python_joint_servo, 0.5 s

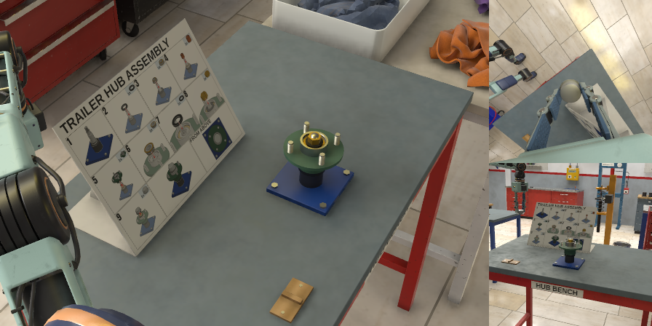R joints 27 42 -17 58 11 82 71, 532 -353 210, 0 0 -100, 92 -38 0, 45. Torso joints 335. Base. Camera -213 205 1076, 37 -63 -68, -87 -50 0
arm.servo_j([0.471, 0.726, -0.289, 1.011, 0.198, 1.428, 1.243])
arm.gripper.move(0.045)
torso.move(0.335)
base.move(0.000, 0.000, 0.000)

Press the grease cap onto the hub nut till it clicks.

arm.servo_j([0.472, 0.724, -0.289, 1.016, 0.199, 1.424, 1.240])
arm.gripper.move(0.035)
base.move(-0.089, -0.048, -0.001)
